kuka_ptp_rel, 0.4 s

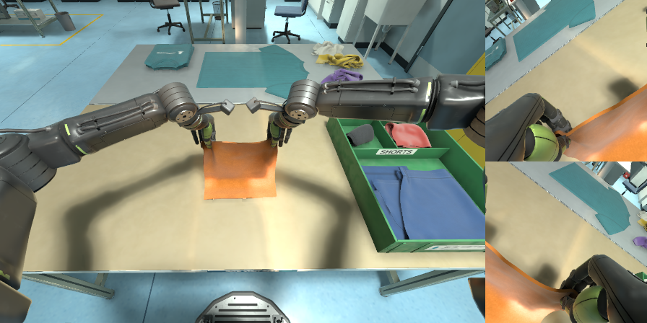R joints 101 31 -111 96 71 -57 73, 545 -90 990, -14 8 -99, 99 5 -14, 0, tips 12 48 121, 21 55 125, 2 57 125, -12 50 122, -27 51 110. L joints 77 35 -80 97 57 -74 63, 546 99 984, -14 -9 -99, -99 5 14, 0, tips 10 -48 121, 20 -53 125, 4 -57 126, -12 -50 122, -28 -52 109. Torso joints 475. Base. Head 0 50. Camera 102 0 1439, 64 0 -77, 0 -100 0

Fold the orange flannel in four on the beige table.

R: PTP_REL {A1 -2.65, A2 -3.60, A3 -0.58, A4 -9.47, A5 4.26, A6 2.62, A7 -6.51}
L: PTP_REL {A1 -0.98, A2 -3.49, A3 -0.11, A4 -9.18, A5 1.67, A6 2.57, A7 -4.83}
